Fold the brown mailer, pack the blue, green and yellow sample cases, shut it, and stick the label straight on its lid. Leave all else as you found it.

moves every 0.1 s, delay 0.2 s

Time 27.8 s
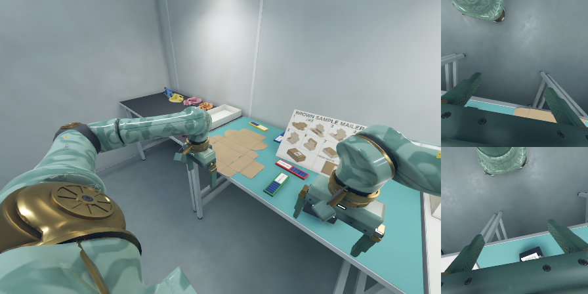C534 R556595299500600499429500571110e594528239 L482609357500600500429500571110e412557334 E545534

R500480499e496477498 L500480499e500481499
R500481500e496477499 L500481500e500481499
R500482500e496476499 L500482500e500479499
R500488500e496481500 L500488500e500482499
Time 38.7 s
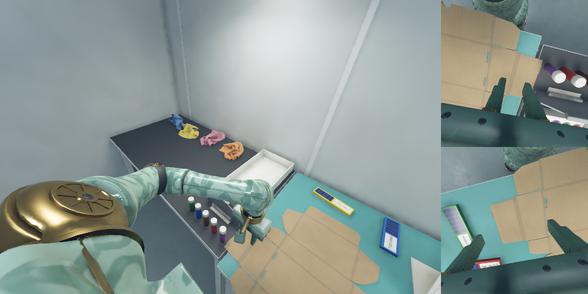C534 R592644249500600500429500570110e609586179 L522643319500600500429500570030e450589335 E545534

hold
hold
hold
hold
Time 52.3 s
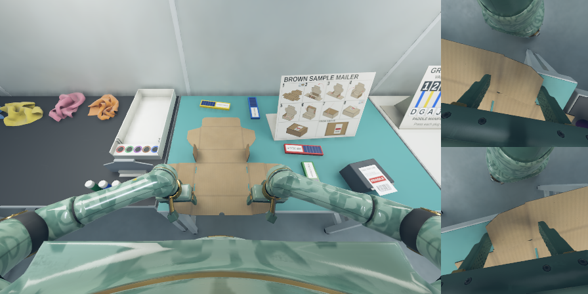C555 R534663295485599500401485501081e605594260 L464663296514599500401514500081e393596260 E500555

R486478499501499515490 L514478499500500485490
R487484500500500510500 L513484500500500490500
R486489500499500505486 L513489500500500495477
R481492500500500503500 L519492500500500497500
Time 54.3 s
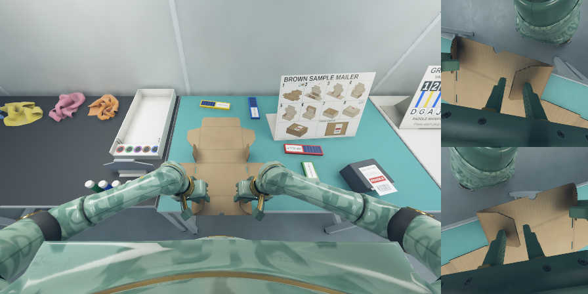C555 R518651297468595500405468499030e600596263 L480651297531595500405531500036e398598263 E500555

R540487524500500492515 L463487523500500508521
R545502528500500492500 L458502527500500508500
R547512529499500493513 L457511529500500507521
R549517530499500493500 L455515530500500506500e491493499
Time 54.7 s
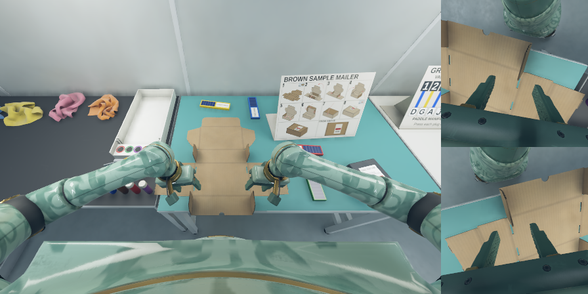C555 R535647307479598500402479499066e607587267 L464647307520598501402520500080e392590268 E500555

R548517530500500494513 L456517529500500506520
R543519527501500494500 L460519526500500506500
R537523523501500495500 L466522523500499505500
R526529516500500496500 L476528516501499504500
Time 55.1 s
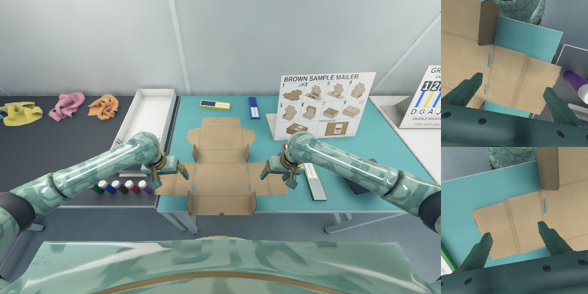C555 R552654317487599500401487499079e610584267 L448654317513599500401513500107e389588268 E500555

R515532509 L486531509
R506526503 L494526503
R502516500501500499500 L498517501
R500507499 L500507500
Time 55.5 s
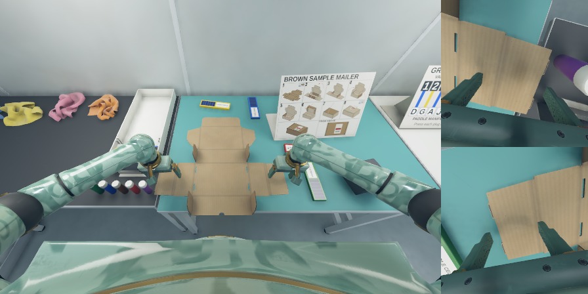C555 R560667322490599499401490500079e607587267 L441667322510600500400510499107e392591267 E500555

hold
R499503499 L501502500500500500500
hold
hold
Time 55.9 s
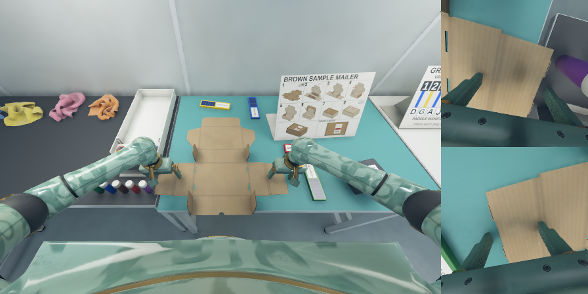C555 R560667323491600500400491499079e606588268 L441667323509600500400509499106e393591268 E500555

R492502499 L509501500
R484502499 L516501501500501499500
R482501498500501502500 L518501501
R487500499 L512500501
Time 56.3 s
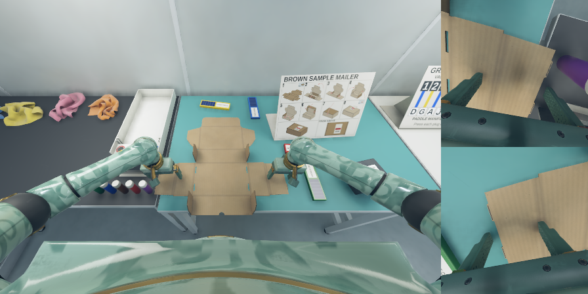C555 R558668323493600500400493499080e605589269 L444667323508600500400508499107e394592269 E500555

R491495499500500502500 L509495500500500499500
R490489499500499501500 L510488499500500499500
R487482499500500498500 L513482499500500501500
R486481499500500497500 L513481499500500502500
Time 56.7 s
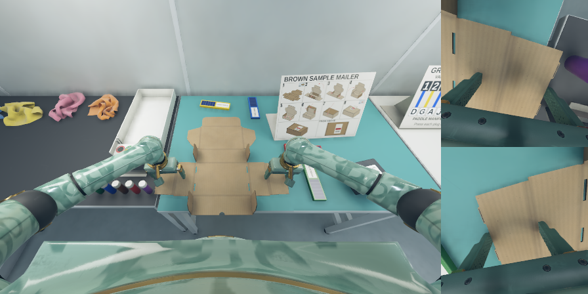C555 R557665322495600500400495500081e604588269 L445665323504600500400504499108e395592270 E500555

R496492499500500502500 L503492499500500498500
R508507499500500507500 L491506499500500493500
R511515499500500508500 L488515499500500493500
R508516499 L492515499501500495500
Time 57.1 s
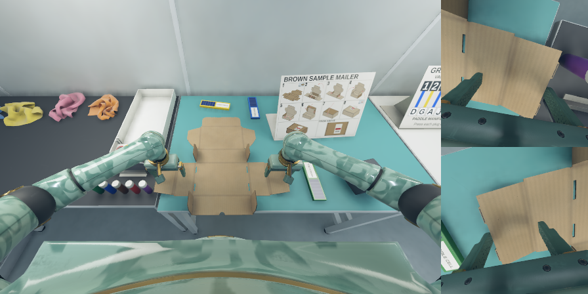C555 R558663322494600500400494500079e605587269 L444663323506600500400506499107e394590270 E500555

R503511499 L497510500
R500503500500500501500
L500500500
hold
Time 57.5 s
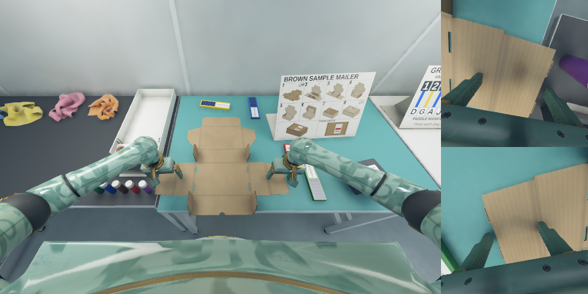C555 R559667322491600500400491500079e606588268 L443667323509600500400509500107e393591268 E500555

hold
hold
R496501500 L504501500
R492502500 L509503501
R491502500 L509502501
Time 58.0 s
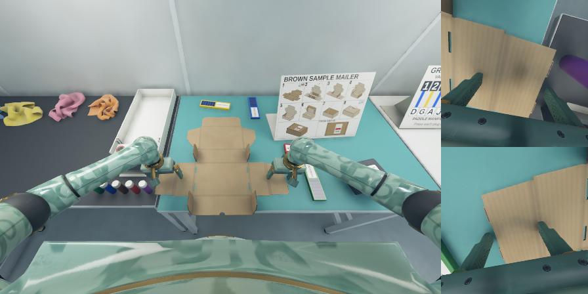C555 R559667322491600500400491500079e605588268 L443667323509600501400509500107e394592268 E500555

R492500500501500501500 L509500500
R493493500501500503500 L507493500500500497500
R493485500500499506500 L508484500500501494500
R489476500500499509500 L511475499500501491500
